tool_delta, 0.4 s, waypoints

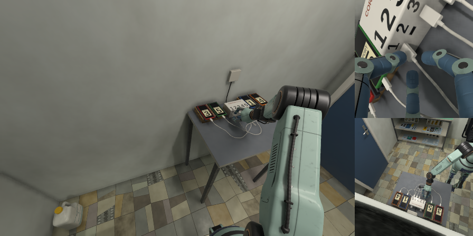R 406 656 689, -23 69 68, 22 72 -66, 23, tips 0 -20 147, 17 10 147, -18 8 146. Base. Camera 713, 0 70 71, 100 0 0

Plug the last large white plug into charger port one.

R499497494500500500501t500500500i500500500m500502501 B500500500
